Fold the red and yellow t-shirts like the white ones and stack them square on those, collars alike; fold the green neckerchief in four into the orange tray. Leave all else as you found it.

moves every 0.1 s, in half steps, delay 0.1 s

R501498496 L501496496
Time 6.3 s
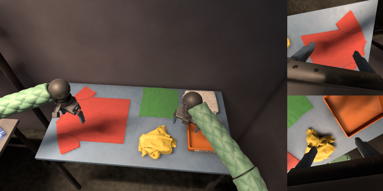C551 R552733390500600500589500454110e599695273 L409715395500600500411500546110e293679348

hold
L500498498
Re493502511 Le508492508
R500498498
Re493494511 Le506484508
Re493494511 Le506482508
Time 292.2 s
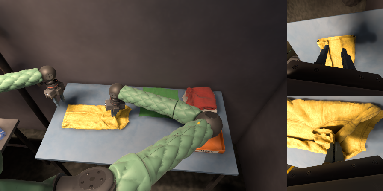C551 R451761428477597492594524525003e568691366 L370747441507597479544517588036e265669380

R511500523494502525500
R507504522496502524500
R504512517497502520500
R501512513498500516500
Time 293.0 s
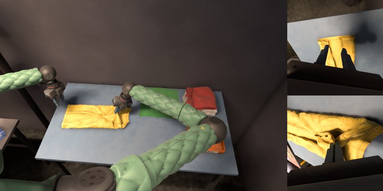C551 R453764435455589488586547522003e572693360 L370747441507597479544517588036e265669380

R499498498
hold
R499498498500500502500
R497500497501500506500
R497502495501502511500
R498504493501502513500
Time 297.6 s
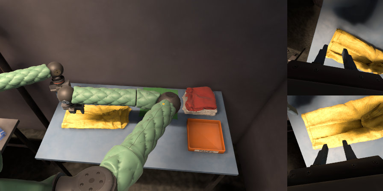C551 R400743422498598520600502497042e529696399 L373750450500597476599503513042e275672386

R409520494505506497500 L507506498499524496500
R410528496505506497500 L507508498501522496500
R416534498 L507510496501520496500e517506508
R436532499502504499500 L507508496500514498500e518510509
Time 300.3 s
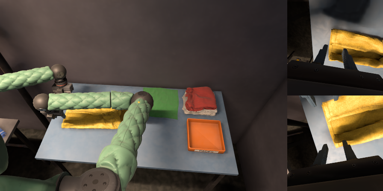C551 R373754421503597524600499490042e496706409 L375754450498597476600500490042e276673390

R448498477501492502500 L440496477500492500500 B505495479
R444498476501492502500 L438496476500492502500 B505495478
R444496476500490500500 L436498476500490502500 B505494477
R443496474500490500500e444502511 L434498475500490500500e450500467 B505494477
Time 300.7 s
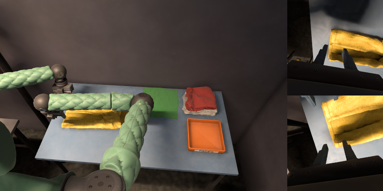C551 R373754421502597524600500490042e497708408 L376754450498597476600500490042e274673394

R441496473500490500500e442502510 L430496475500490500500e449496465 B506494477
R443498474500492500500e442504508 L432496475500492500500e451500463 B506495476
R443498474500492500500 L432496475500492500500e451502463 B505495476
R444498476500492500500 L438498476500492500500e457504467 B505494478
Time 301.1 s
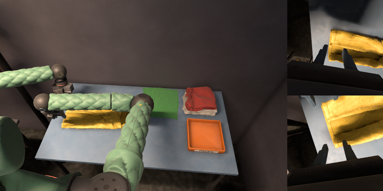C551 R373754422503597524599499490042e497708407 L376754450498597476600499490042e273671397

R446496476500492502500 L440496477500492502500e457500467 B505494479
R452496478500492502500 L444496478500492502500 B505495480
R456496479502492500500 L447496481500492500500 B504496481
R459498484502492500500 L452498484500492500500 B504496483
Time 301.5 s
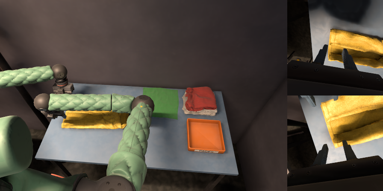C551 R374753421503597524599500490042e497709405 L376753450498597476600500490042e272670400

R462500487500494500500 L456498487500494500500 B504496485
R502500500500500500500 L502500500500500500500 B500500500
hold
hold
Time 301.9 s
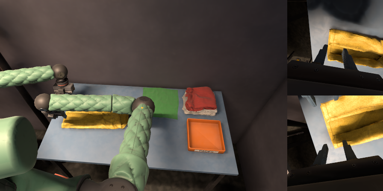C551 R374754422503597524600500490042e497709404 L377754450498597476600500490042e272671401

R499496498
L499498498
hold
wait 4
L500496498
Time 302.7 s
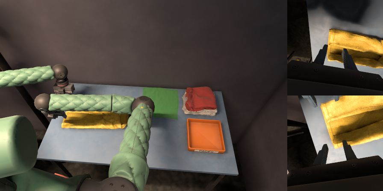C551 R374754422503597525600500490042e497709404 L377754450498597476600500490042e272671400

hold
hold
hold
hold
L500498498
hold
hold
L500498498
hold
hold
hold
L500498498
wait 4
L502498499
R510496500500502500500 L512496501500502500500 B499501504
R522498503500504500500 L524496504500504500500 B498502508
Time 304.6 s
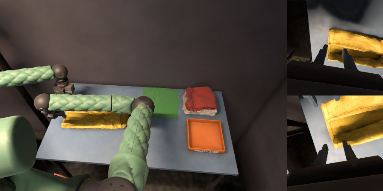C551 R374754422503597525600500490042e497709404 L377753450498597476600500491042e272671400

R518498502 L518496502 B501499498
R506496499
R506498501 L506498501
L500500500
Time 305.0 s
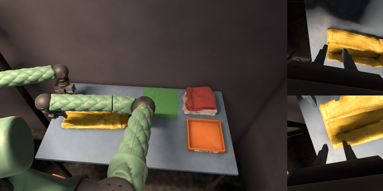C551 R375754422503597525599500489042e499709404 L378753450498597476599500490042e273671401

hold
hold
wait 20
R499506496496498499500 L497506497504498501500
R497518495494494501500 L493518496506494499500
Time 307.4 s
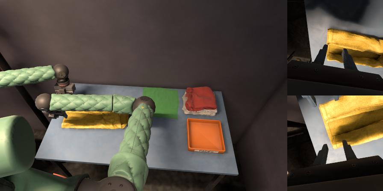C551 R375754422503597524599500489042e499709404 L378753450498597476599500489042e273671401

R497526495489492501500 L487528495510492500500
R503492497502502500500 L502496499500500500500
R502480499506504499500
R500488498
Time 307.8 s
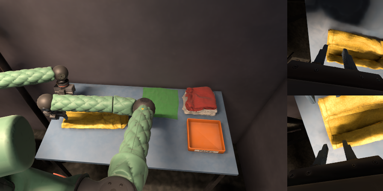C551 R375757422502598521600499492042e499711403 L378755450498598478600500491042e272672400

hold
hold
hold
B494494501
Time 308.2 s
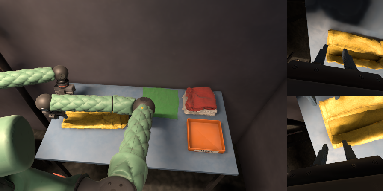C551 R375755422503597522600499491042e498710403 L378755450498597478600500491042e273672400

B484485502
B476479503
B477480503
B485488501
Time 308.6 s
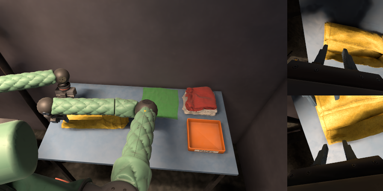C551 R379756414503597522600499492042e503710398 L382755442498597478600500492042e276671393

hold
hold
hold
hold
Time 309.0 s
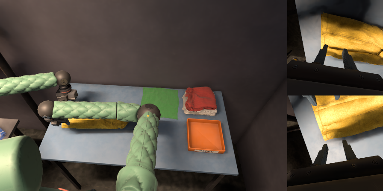C551 R380756411503597522600499492042e504711393 L383756439498597478600500492042e279672389

hold
hold
hold
hold
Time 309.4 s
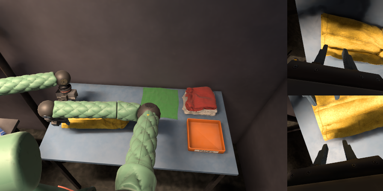C551 R381755410502597523600499492042e505710394 L384754439498598478600500491042e279671389

hold
R496500507 L494502507
R493500511498498500500 L489502512502498500500
R488504516496496501500 L484504517504496501500
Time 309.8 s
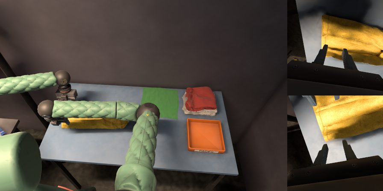C551 R380756412503597522600499492042e504710394 L382756440498597478600500492042e279672389

R485506519496496501500 L481506520506496501500
R485510521496498501500 L478510521506496501500
R485514521496498501500 L478514521504496501500
R487518519496496499500 L483520520504498499500
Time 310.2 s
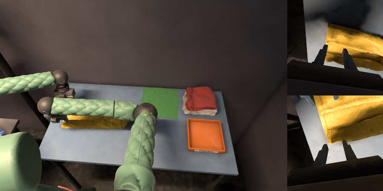C551 R377758416502598519600499494042e501711394 L379758444498598481600501495042e277672387

R489522518496496499500 L486522517506498499500
R491526512494498501500 L488526514506496499500
R493528511496498501500 L491528510506496501500
R497530505498498501500 L495532505e511514507
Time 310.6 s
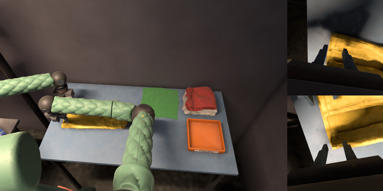C551 R374764420502599514600499497042e498713394 L375764449499599485600500497042e276675386

R500530502 L500530502502500500500
R500524498 L502522499
R500516498 L503514497
Re494500501
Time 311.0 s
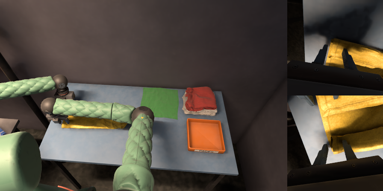C551 R373770421501599514600499497042e497716392 L374770450499599486600501498042e277677387

R503500497 L500500498
hold
hold
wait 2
L503496497
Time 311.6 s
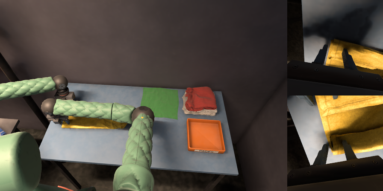C551 R374771421501599514600499497042e497716392 L374771449499599486600501498042e277677387

hold
hold
L502496499
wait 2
R502500499 L500500498
R502502499 L500502498
R503504497 L503504497
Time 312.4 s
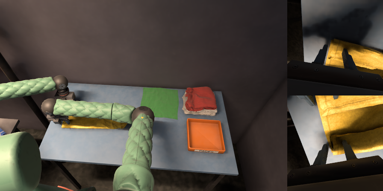C551 R374771421501599514600499497042e497716392 L374771450499599486600501498042e277677387

R501506496 L503504497
R500506498 L500506498
R500508498 L500508498
L500508498
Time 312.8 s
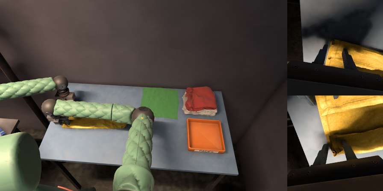C551 R374772421502599514600499497042e497716392 L374772449499599486600501498042e277678387

hold
hold
R504508499500500502494 L503508497500500502494
R507506498500500502488 L505508497500500502488
R507506498 L507508498
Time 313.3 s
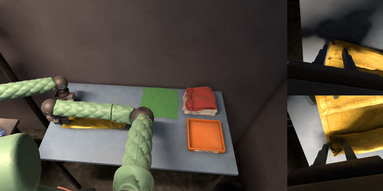C551 R374772421502599514600498498042e497716392 L374772449500599486600500498042e277678387

R509506498500500502482 L507508498500500502482
L507508498
R505508497501502502490 L507508496500500502476
R509508498502502500490 L507508496
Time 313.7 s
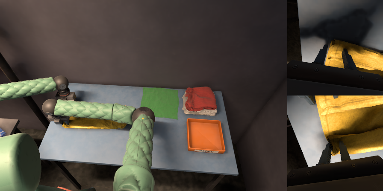C551 R375772421502599514600498498024e498716392 L375772450500599486600500498042e278678387

R507508498500500500497 L503508497500500502490
R509508498 L503508497
R509508498500500502494 L503508497500500502494
R509508498500500502494 L505508497500500502494
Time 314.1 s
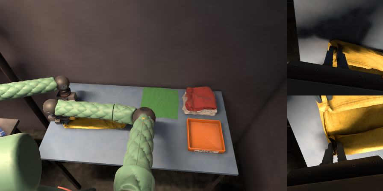C551 R376772421502599514600498498011e499716392 L377772450500599486600500497011e279679388

R509508498
L503508497
hold
R506508499500500498490 L503508497500500502490
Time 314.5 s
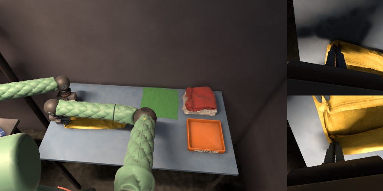C551 R376772421501599514600499498005e500717391 L377772450499599486600500497004e279679388

hold
R504508499
hold
R506504499 L503506497
R517490498500500502500 L514492495501500502500
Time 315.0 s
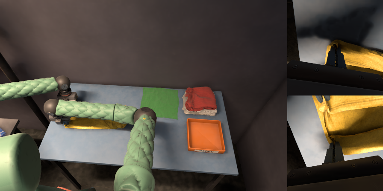C551 R377772421501599514600499498004e500716392 L378772450499599486600501497004e280679388

R530474497501500506500 L526476496501500506500
R536462496502500509500 L536462496500500508500e534484529
R538456495502500509500 L538454495500500508500
R538452495500500508500e544484498 L539450493502502509500
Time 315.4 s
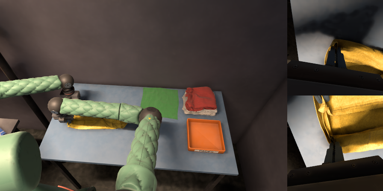C551 R382767421497599515600503498004e507716391 L383767450495599486600505497004e283677391

R538454495500500508500 L538454495502502509500
R540452496500500508500 L542452498501500511500
R540456497500500508500 L540456497500500510500
R527472498501500506500 L525472498
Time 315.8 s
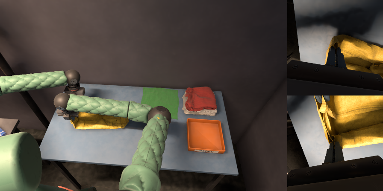C551 R391757420491598515600510498004e518713390 L391757449488598487599512497004e289672397

L511488499
hold
hold
hold
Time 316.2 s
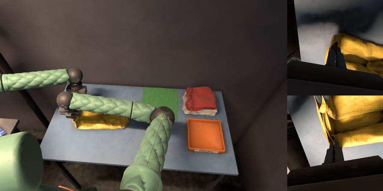C551 R393755420489598515599512498004e522712389 L393755449486598487599513496004e292671399

L503496497
hold
R503498497 L505496497
hold
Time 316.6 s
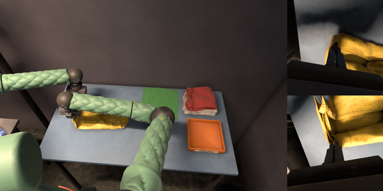C551 R393755420489598515599511498004e522712389 L394755449486598487599513496004e292671399

hold
hold
R521476497501500506500 L519476497501500506500
R540454496501498511500 L540454496501500511500
R552444496501498513500 L555444495501502513500e559476535
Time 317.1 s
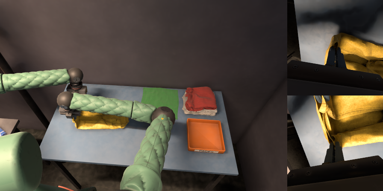C551 R394754420488598515599513498004e524712388 L395754449485598487599515496004e294670400

R552448496501500511500 L553446494501502513500e560476533
R550448496501500511500 L552448496501502511500e560478531
R548452495501500513500 L550452498501500511500e561480529
R550454496501500513500 L550452496501500513500e568478531
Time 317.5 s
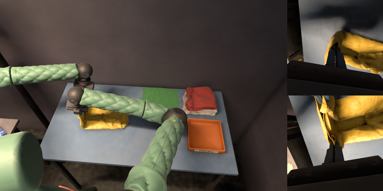C551 R405742420479596516598521499004e538709384 L406742448477596488597523495004e305664406

R553458494501498513500e561492472 L553456494501502515500
R555466495501498513500 L557466495501502515500
R555474495501500513500 L557474495501500513500
R553494494501500513500 L553492494501502513500
